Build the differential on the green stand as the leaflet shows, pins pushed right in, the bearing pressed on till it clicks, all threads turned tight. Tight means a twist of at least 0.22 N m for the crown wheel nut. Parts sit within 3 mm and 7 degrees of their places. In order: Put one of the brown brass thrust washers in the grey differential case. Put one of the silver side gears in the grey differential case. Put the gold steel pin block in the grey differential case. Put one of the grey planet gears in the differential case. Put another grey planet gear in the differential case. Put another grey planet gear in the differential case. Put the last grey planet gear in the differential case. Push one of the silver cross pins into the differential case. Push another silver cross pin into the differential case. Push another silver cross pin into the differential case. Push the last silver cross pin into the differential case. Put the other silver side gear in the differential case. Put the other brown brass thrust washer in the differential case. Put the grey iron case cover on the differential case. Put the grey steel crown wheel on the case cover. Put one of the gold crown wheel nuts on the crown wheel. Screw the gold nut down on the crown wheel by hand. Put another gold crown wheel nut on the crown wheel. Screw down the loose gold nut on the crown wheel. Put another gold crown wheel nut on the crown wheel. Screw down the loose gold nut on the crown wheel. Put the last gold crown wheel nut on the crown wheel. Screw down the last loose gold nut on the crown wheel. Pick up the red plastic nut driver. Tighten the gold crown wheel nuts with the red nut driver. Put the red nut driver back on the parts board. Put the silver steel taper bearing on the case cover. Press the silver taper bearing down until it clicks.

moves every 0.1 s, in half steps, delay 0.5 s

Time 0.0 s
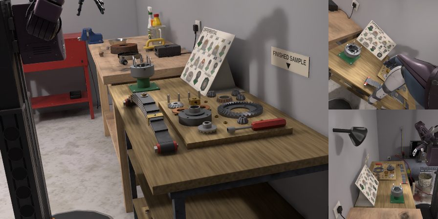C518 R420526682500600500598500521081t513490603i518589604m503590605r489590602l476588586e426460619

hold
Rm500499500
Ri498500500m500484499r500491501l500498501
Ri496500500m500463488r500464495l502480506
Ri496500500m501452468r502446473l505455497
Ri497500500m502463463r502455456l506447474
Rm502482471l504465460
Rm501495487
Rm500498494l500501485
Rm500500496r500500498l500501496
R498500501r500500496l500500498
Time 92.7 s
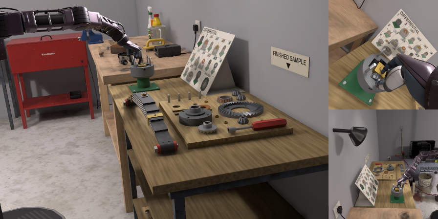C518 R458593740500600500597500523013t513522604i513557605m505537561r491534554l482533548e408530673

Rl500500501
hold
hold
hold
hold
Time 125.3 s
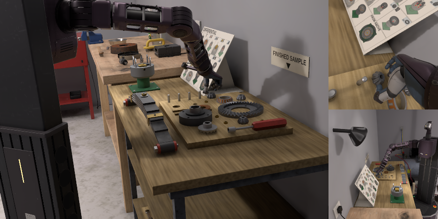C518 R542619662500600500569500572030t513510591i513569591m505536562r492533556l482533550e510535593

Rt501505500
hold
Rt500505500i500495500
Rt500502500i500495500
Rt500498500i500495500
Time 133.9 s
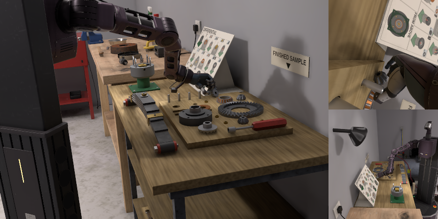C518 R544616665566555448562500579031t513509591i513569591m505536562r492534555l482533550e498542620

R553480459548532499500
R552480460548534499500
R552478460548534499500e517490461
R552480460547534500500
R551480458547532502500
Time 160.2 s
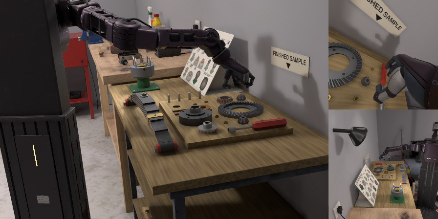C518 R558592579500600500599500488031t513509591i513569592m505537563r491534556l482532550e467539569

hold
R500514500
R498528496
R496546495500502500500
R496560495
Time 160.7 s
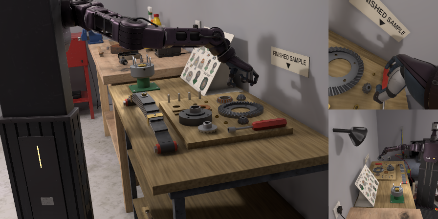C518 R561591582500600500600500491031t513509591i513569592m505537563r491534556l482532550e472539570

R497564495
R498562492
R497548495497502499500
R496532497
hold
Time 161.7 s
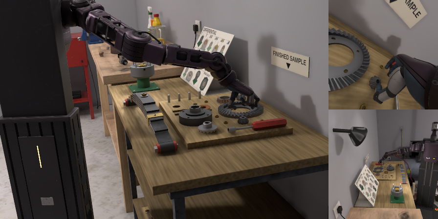C518 R561612580500600500599500489031t513509591i513569592m505537563r491534556l482532550e473549575

hold
R498504501500490500500
R497512499500478500500
R495518498500468500500
R494520496500466500500
R496522497500470500500
R497524499500478500500
R496524502500486500500
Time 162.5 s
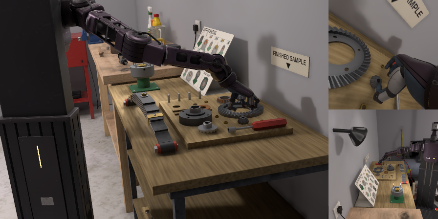C518 R561613579500600500600500497031t513509591i513569592m505537563r491534556l482532550e474550575

R495524503
R496522502
R497520504
R496514502
Rt500503500i500496500
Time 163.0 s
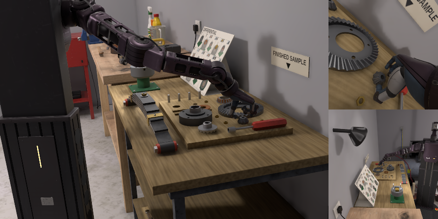C518 R561620578500600501598500519031t513509591i513569592m505537563r491534556l482532550e476555580

Rt500504500
Ri500495500
Rt501505500i501495500
Ri501495500
Rt500499500i501495500
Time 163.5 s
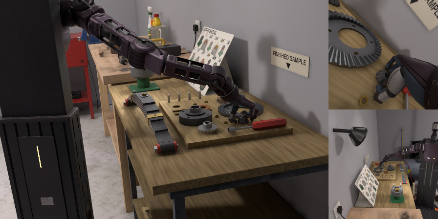C518 R561623578501600501598499520031t513510591i513569592m505537559r491534556l482532550e477556583

Rt500498499i501495500
Ri500495500
Rt500502499i500498499
Rt500506499i500495498m500500502r500500498l501501499
Rt500510498i501492496m500500499l501500498
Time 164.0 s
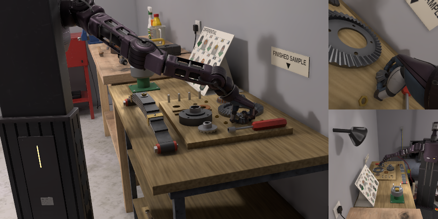C518 R561623578501600500598499520023t513514591i514561592m505537559r491534556l482532550e477556583

Rt501510498i502491496m500500498r500500497
Rm500500498l501500498
Rm500500498r500500498l501500498
R495508503m500500498r500500498
Ri501490497m500500498r500500498l500500498
hold
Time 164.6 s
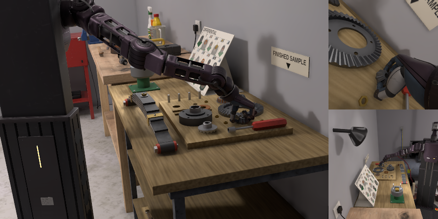C518 R561623578500600500598500520021t513514591i514559591m506537558r491534554l482533549e477556583

Rt500508498m500500498r500500498l500500498
hold
Rr500501498l500501498
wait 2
Rr500501498l500501499
hold
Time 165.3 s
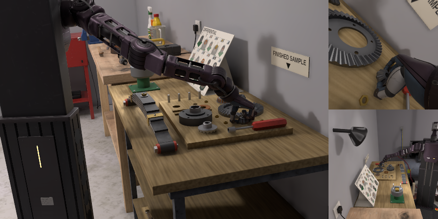C518 R561623578500600500598500520021t514515591i514559591m506538553r492533551l482533545e477557583

hold
hold
hold
hold
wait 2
Rt499508498r500501500l500501500
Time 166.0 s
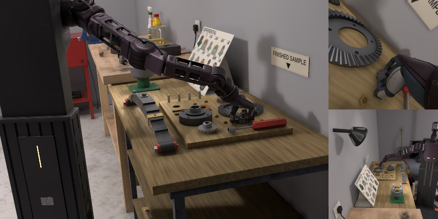C518 R561623578500600500598500520021t514516591i514560591m506538552r492535547l482534543e477557583

hold
hold
R496502500498506501500
R492498497498512501500
R485498492500522500500
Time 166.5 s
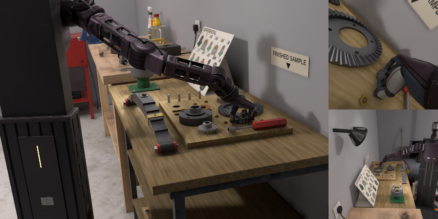C518 R561623578500600501598500520021t514516591i514560591m506538552r492535547l482535543e477557583

R477498489500532500500t499508497
R472498487500538500500
R474498488502538499500
R483498493514526498500
R489500496528512498500
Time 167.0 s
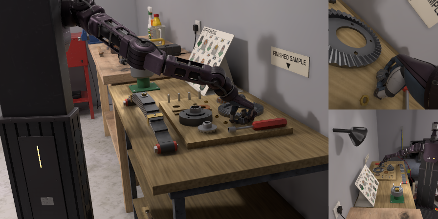C518 R560623578500600500599500512021t514516591i514560591m506538552r492536547l481535543e475556580

R495500498536504496500
R496500500538502495500
R498500501538500495500
R498500501535500494500
R498498505526500494500
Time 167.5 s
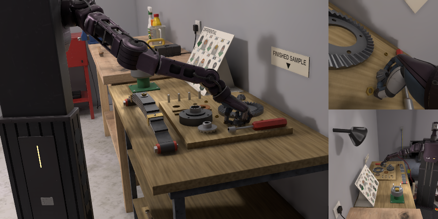C518 R556623575501600510599500487020t513516591i514560592m506538552r492536547l481535543e469555574

R498494505514500498500
R498488505492500502500
R499482507473500504500
R497484508464500504500e492460466
R498488510462500505500
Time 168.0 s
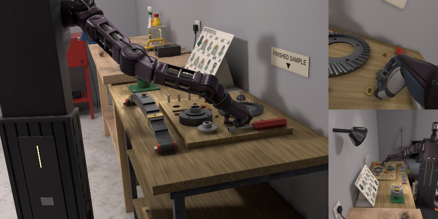C518 R556623575506592539599500486020t513516591i514560592m506538552r492536547l481535543e470561579

R498490510462500505500
R498490510462500505500
R497492508465500506500
R497492508465500506500
R499494507462500505500
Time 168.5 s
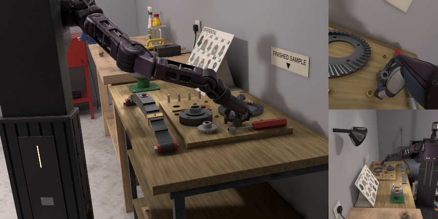C518 R556621576502598520599500486020t513516591i514560592m506538552r492536547l481535543e469554573

R499496507462500505500
R498496505462500505500
R498496505462500505500
R498496505462500505500
R498498505462500505500
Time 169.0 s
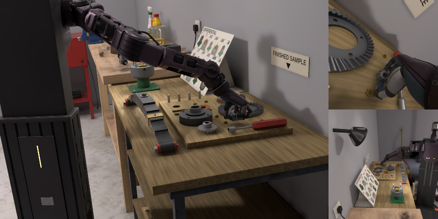C518 R556619576498599487599500486020t513516591i514560592m506538552r492536547l481535543e472547573

R498498505462500505500
R498498505462500505500
R498498505463500507500e524514537
R498498505463500507500e518526538
R498498505462500505500e512534539
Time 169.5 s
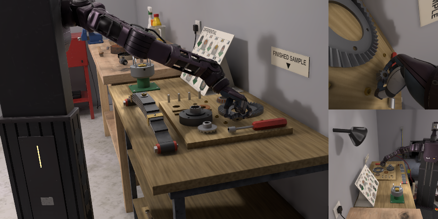C518 R555619576494591459599500486020t513516591i514560592m506538552r492536547l481535543e477547577

R498498505464500504500e510536540
R499498503469500504500e507534539
R499498503473500504500
R497498504483500502500e502520523
hold
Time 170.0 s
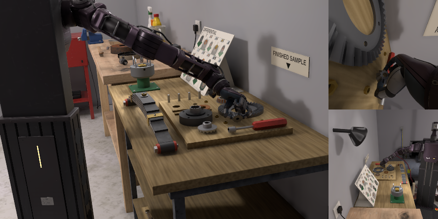C518 R556618576490569429599500486020t513516591i514560592m506538552r492536547l481535543e483551587

hold
hold
R498502505i502491497
R498504510t499506497i501492498e499514512
R500504513t500505497i501493498e498518514
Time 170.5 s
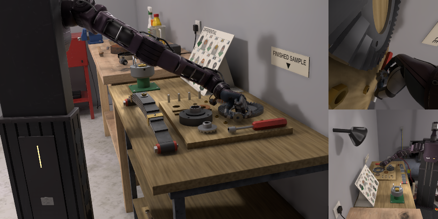C518 R556618576489554417599500486020t513516591i514560592m506538552r492536547l481535543e484557593

R500504513e498518514
R500502513t500504497i501493498e498516514
R497502512t500503498i501495499e497514512
R498502510t500501500i500498500e500510509
Rt500499500i500501500
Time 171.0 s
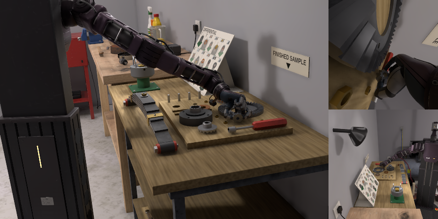C518 R556619577489555417599500486020t513516591i514560592m506538552r492536547l481535543e483559594

Rt500496500i500503499
Rt499494500i499505500
Rt499492500i499508499m500499504r500500501l501498502
Rt500496500r500498505l500499502
Ri499503499m500499508r500499504l500499504
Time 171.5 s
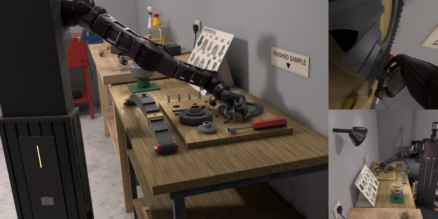C518 R556620579489555417599500486020t513517591i514561593m506538552r492536547l481535543e482562596

Rm500500507l500499503
Rr500500502l501498503
Rm499501505l501499503
Rm499501505r500500502l501500503
Rr500500502l500500502
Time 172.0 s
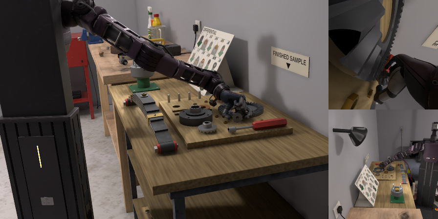C518 R556619579489555417599500486031t512509591i513569591m506536556r492534551l482534545e483562596

Rm500500499
Rr500500502
hold
hold
hold
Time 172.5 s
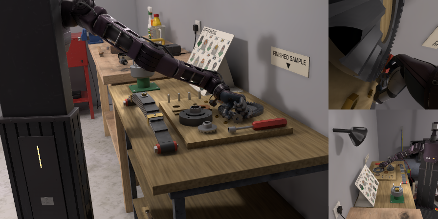C518 R556620579489555417599500486031t513509591i513569591m505537565r492534554l482533550e482562596

hold
hold
R499484512
R500470522e502496499
R501458530e505490497
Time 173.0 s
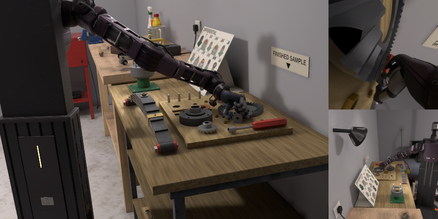C518 R556620579489555417599500486031t513509591i513569591m505537563r492534555l482532550e482562596

R500456533501498502500e517468494
R498462543503488507500e532432487
R489472552506478517500e525432483
R485478565508468525500
R482478578512460530500
